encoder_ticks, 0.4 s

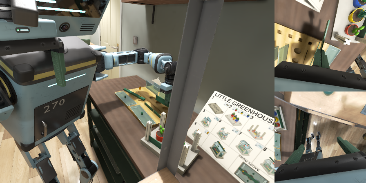R joints 153 46 -84 103 -51 115 -112, 367 -228 466, 0 0 -100, 0 -100 0, 110. L joints 116 73 -92 107 -89 91 13, 450 415 166, 1 0 -100, -36 -93 -1, 2. Torso joints 442. Base. Camera 657 -350 600, -43 79 -44, 86 50 7
3792,2567,1090,3217,1464,3360,771,110,3372,2881,1003,3267,1038,3085,2195,2,442,0,0,2048

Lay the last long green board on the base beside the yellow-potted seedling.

3792,2567,1090,3218,1465,3359,771,110,3385,2698,1033,3137,1057,3120,2303,0,442,0,0,2048
